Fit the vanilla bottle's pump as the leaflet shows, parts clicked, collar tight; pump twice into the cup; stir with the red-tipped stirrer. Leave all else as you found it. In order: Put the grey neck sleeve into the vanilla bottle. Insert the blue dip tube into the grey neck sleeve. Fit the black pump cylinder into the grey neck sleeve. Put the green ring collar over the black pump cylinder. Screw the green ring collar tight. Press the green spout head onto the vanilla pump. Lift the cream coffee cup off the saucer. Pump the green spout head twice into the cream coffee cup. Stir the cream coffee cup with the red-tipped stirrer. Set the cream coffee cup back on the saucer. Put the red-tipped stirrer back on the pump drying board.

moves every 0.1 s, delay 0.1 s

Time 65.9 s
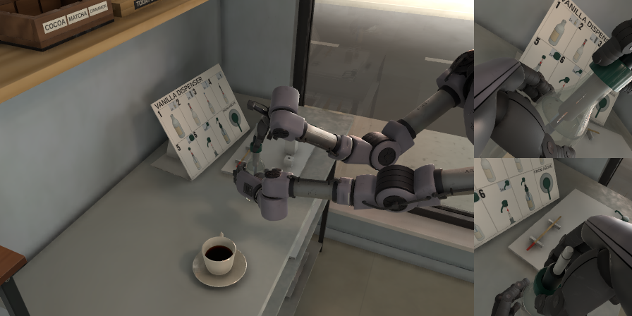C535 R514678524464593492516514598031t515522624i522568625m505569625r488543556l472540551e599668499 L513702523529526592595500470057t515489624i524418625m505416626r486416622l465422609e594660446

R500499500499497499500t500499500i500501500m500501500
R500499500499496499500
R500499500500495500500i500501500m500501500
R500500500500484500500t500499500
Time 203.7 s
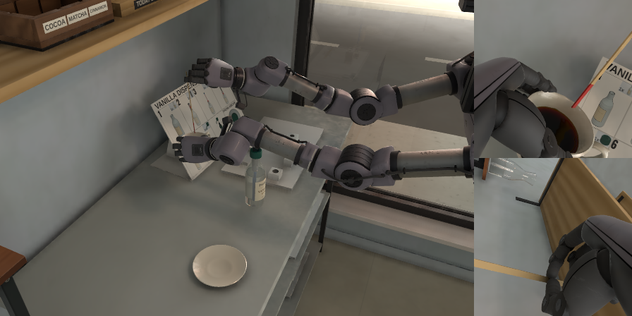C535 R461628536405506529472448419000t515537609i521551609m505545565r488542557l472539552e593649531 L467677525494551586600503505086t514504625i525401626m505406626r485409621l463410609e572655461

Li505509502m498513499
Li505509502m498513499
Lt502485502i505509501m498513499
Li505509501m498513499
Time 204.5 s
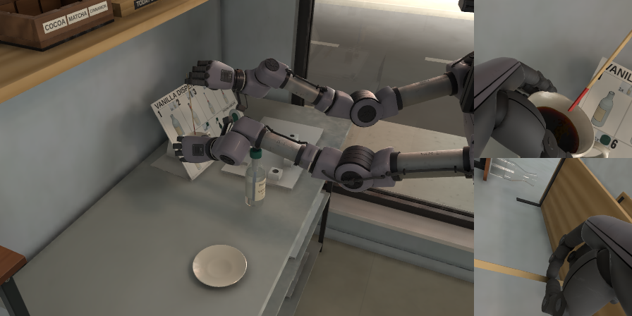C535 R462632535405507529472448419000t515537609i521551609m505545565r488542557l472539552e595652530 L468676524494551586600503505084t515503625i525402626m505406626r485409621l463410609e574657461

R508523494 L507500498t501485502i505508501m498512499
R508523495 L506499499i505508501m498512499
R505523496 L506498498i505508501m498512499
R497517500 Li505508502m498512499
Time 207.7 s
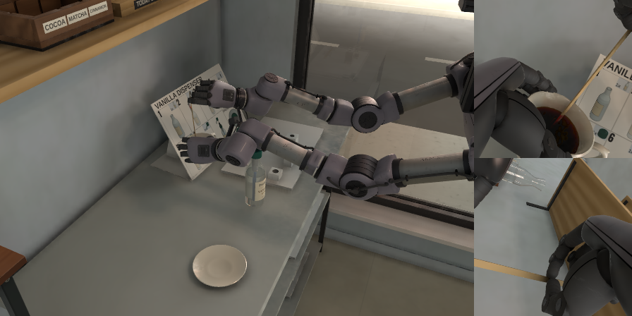C535 R465644536404506528473448419000t515537609i521551609m505545565r488542557l472539552e598660531 L471677524494551586600503505084t514503625i525402626m505406626r485409621l463410609e577662461

R520500492 Li505508502m498512499
R513499483 Li505508501m498512499
R503499479 Li505509501m498512499
R491499480 Li505508501m498512499
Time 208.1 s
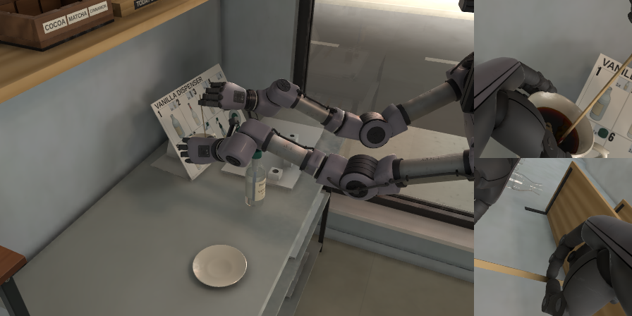C535 R471644530404506528473448419000t515537609i521551609m505545565r488542557l472539552e602666524 L471677523494551586600503505084t514503625i525402626m505406626r485409621l463410609e577662461

R482499486 Li505508502m498512499
R478500497 Li505508502m498512499
R479500508 Li505508502m498512499
R487500519 Li505508502m498512499
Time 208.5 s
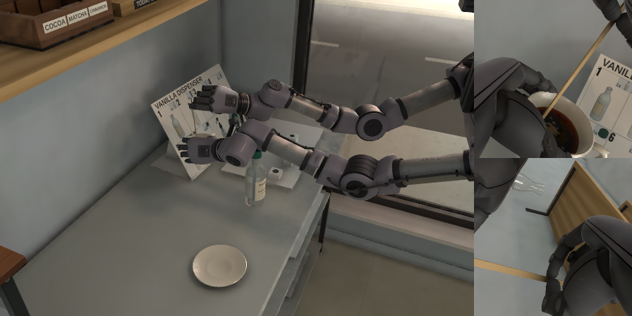C535 R463644528404506529472448419000t515537609i521551609m505545565r488542557l472539552e596657528 L471677523494551586600503505084t514503625i525402626m505406626r485409621l463410609e577662461

R497499523 Li505508501m498512499
R508500520 Li505509501m498512499
R516501513 Li505508501m498512499
R521501502 Li505508502m498512499
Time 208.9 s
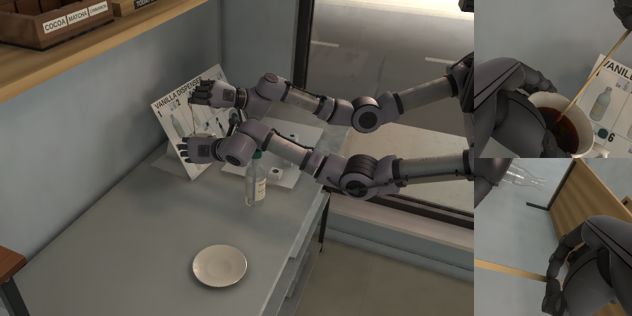C535 R465644536404506528473448419000t515537609i521551609m505545565r488542557l472539552e598660532 L471677524494551586600503505084t514503625i525402626m505406626r485409621l463410609e577662461

R520499492 Li505508502m498512499
R513499483 Li505508502m498512499
R503499479 Li505508501m498512499
R491499480 Lt502486502i505508501m498512499
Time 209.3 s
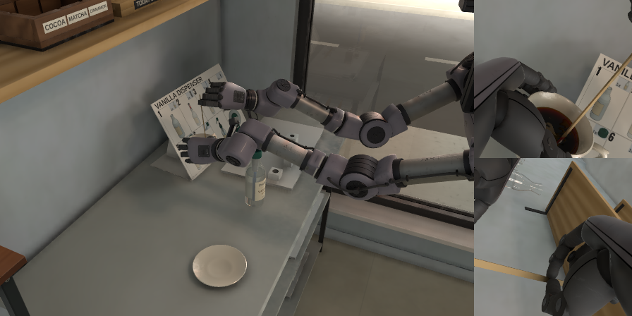C535 R471644530404506528473448419000t515537609i521551609m505545565r488542557l472539552e602666524 L471677523494551586600503505084t514503625i525402626m505406626r485409621l463410609e577662461

R482500486 Li505508501m498512499
R477500497 Li505508502m498512499
R480500509 Li505508502m498512499
R488499519 Li505508502m498512499
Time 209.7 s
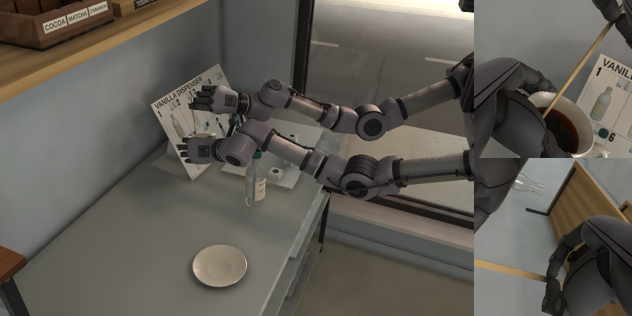C535 R463644528404506529472448419000t515537609i521551609m505545565r488542557l472539552e596657528 L471677523494551586600503505084t515503625i525402626m505406626r485409621l463410609e577662461

R497500522 Li505508501m498512499
R508500520 Li505509501m498512499
R516500513 Li505508501m498512499
R521500502 Li505508502m498512499
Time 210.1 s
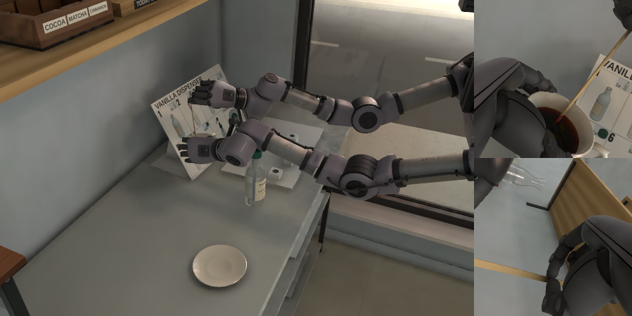C535 R465644536404506528473448419000t515537609i521551609m505545565r488542557l472539552e598660532 L471676524494551586600503505084t515503625i525402626m505406626r485409621l463410609e577662461

R520500492 Li505508502m498512499
R513500483 Li505508502m498512499
R502498482 Li505508501m498512499
R489493493 Li505508501m498512499
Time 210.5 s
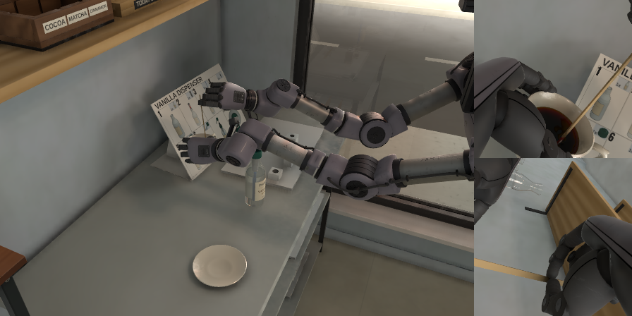C535 R471644531404506528473448419000t515537609i521551609m505545565r488542557l472539552e602666524 L471677523494551586600503505084t515503625i525402626m505406626r485409621l463410609e577662461

R482486505 Li505508501m498512499
R487476509 Li505508502m498512499
R494468506 Li505508502m498512499
R498465504 Li505508502m498512499
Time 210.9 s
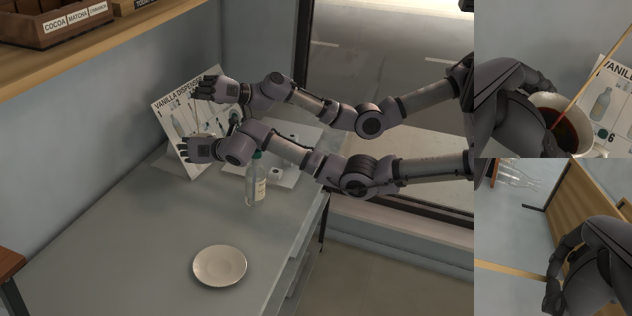C535 R466635533404506528473448419000t515537609i521551609m505545565r488542557l472539552e597658527 L471676524494551586600503505084t515503625i525402626m505406626r485409621l463410609e577662461

R498469504 Li505508501m498512499
R499483503 Li505508501m498512499
R500494501 Li505508501m498512499
Li505508502m498512499
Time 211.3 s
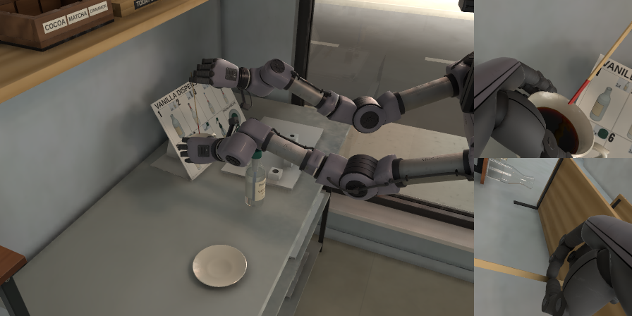C535 R465627534404506528473448419000t515537609i521551609m505545565r488542557l472539552e595654528 L471676524494551586600503505084t515503625i525402626m505406626r485409621l463410609e577662461

Li505508502m498512499
R499500500 Li505508502m498512499
Lt501486502i505508501m498512499
Li505508501m498512499
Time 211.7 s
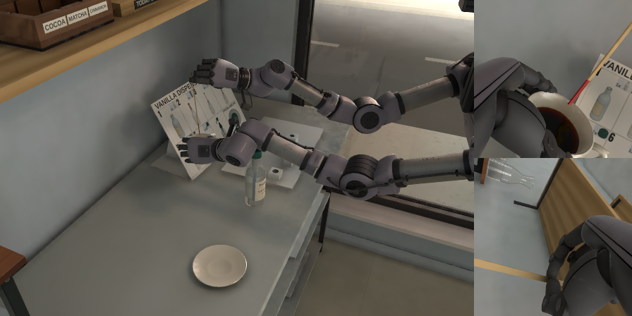C535 R465627534404506528473448419000t515537609i521551609m505545565r488542557l472539552e595654528 L471677523494551586600503505084t515503625i525402626m505406626r485409621l463410609e577662461

Li505508501m498512499
Li505508502m498513499
Li505508502m498513499
Li505508502m498512499
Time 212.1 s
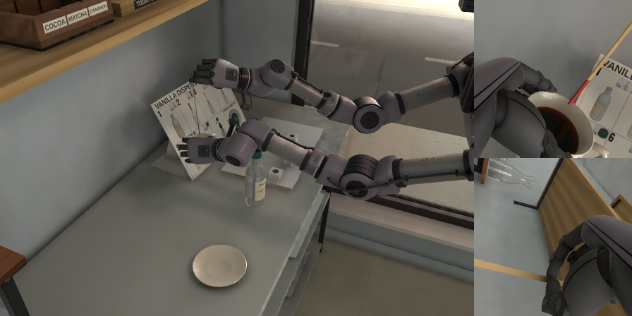C535 R465627534404506528473448419000t515537609i521551609m505545565r488542557l472539552e595654528 L471677523494551586600503505084t514503625i525402626m505406626r485409621l463410609e577662461

R500497505498503498500 L501501492500498500500i505508501m498512499
R499492516493507495500 L505506477501495500500i505508501m498512499
R499488524488511493500 L509512464501493500500i505508501m498512499
R500488527486513492500 L511514458501493500500i505508502m498512499
